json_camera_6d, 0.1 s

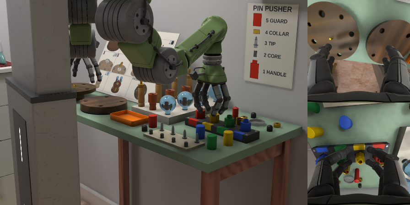R 184 23 1404, 0 97 25, -64 -19 74, 39, tips 18 -28 146, 18 27 147, -18 26 147, -18 -26 147. L -283 -103 1741, 0 97 25, 77 16 -62, 126, tips 18 74 147, 18 -74 147, -18 -74 147, -18 74 147. Base. Camera 448, 0 -97 -25
{"right": {"position": [0.184, 0.023, 1.404], "rotation": [-0.765, 0.166, -0.623, -0.644, -0.192, 0.740], "gripper": 0.039, "thumb": [0.018, -0.028, 0.146], "index": [0.018, 0.027, 0.147], "middle": [-0.018, 0.026, 0.147], "ring": [-0.018, -0.026, 0.147]}, "left": {"position": [-0.283, -0.103, 1.741], "rotation": [0.639, -0.193, 0.745, 0.769, 0.162, -0.618], "gripper": 0.126, "thumb": [0.018, 0.074, 0.147], "index": [0.018, -0.074, 0.147], "middle": [-0.018, -0.074, 0.147], "ring": [-0.018, 0.074, 0.147]}, "base": [0.000, 0.000, 0.000]}

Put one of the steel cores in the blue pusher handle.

{"right": {"position": [0.170, 0.028, 1.371], "rotation": [-0.865, 0.129, -0.484, -0.501, -0.216, 0.838], "gripper": 0.022, "thumb": [0.018, -0.018, 0.147], "index": [0.018, 0.020, 0.147], "middle": [-0.018, 0.021, 0.147], "ring": [-0.018, -0.021, 0.147]}, "left": {"position": [-0.283, -0.103, 1.741], "rotation": [0.639, -0.194, 0.744, 0.769, 0.163, -0.618], "gripper": 0.126, "thumb": [0.018, 0.074, 0.147], "index": [0.018, -0.074, 0.147], "middle": [-0.018, -0.074, 0.147], "ring": [-0.018, 0.074, 0.147]}, "base": [0.000, 0.000, 0.000]}
